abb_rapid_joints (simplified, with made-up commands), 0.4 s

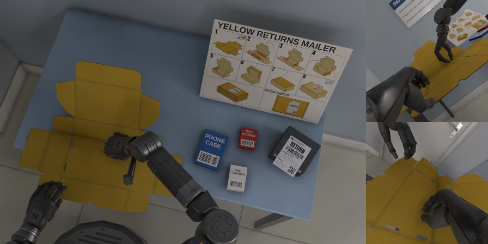R joints 65 37 -78 95 88 -55 -36, 445 -58 807, 0 0 -100, 8 100 0, 4, tips 15 37 125, 21 56 125, 4 56 125, -12 57 122, -28 59 110. L joints -13 36 -61 136 -67 -63 73, 277 84 816, 61 -7 -79, -78 10 -62, 36, tips 15 -21 125, 21 -72 125, 4 -73 125, -12 -73 122, -28 -75 110. Torso joints 275. Base. Camera 189 -330 2082, 31 7 -95, 24 -97 1
T_ROB_R: MoveAbsJ [65.1,37.0,-78.2,95.0,88.3,-54.7,-36.2], v10, fine, tool0;
T_ROB_R: g_MoveTo 4.2;
T_ROB_R: Set_thumb [15.2,37.1,124.6];
T_ROB_R: Set_index [20.8,56.3,124.9];
T_ROB_R: Set_middle [3.8,56.3,125.3];
T_ROB_R: Set_ring [-12.5,57.2,121.9];
T_ROB_R: Set_little [-27.9,59.2,109.6];
T_ROB_L: MoveAbsJ [-12.9,35.8,-60.6,136.3,-67.2,-63.4,73.0], v10, fine, tool0;
T_ROB_L: g_MoveTo 36.2;
T_ROB_L: Set_thumb [14.8,-21.3,124.6];
T_ROB_L: Set_index [21.0,-72.5,125.3];
T_ROB_L: Set_middle [4.1,-72.6,125.1];
T_ROB_L: Set_ring [-12.3,-73.4,121.7];
T_ROB_L: Set_little [-27.6,-75.0,109.6];
Set_torso [274.6];
Set_base [0.0,0.0,0.0];

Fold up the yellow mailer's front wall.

T_ROB_R: Set_thumb [15.1,36.7,124.3];
T_ROB_R: Set_index [20.8,56.2,124.9];
T_ROB_R: Set_middle [3.8,56.6,124.8];
T_ROB_R: Set_little [-27.8,59.1,109.6];
T_ROB_L: MoveAbsJ [-6.2,36.5,-69.7,135.1,-68.2,-71.7,76.1], v100, fine, tool0;
T_ROB_L: g_MoveTo 36.5;
T_ROB_L: Set_thumb [14.9,-21.0,124.7];
T_ROB_L: Set_index [21.0,-72.8,125.6];
T_ROB_L: Set_middle [4.1,-71.9,124.5];
T_ROB_L: Set_little [-27.5,-75.0,109.6];
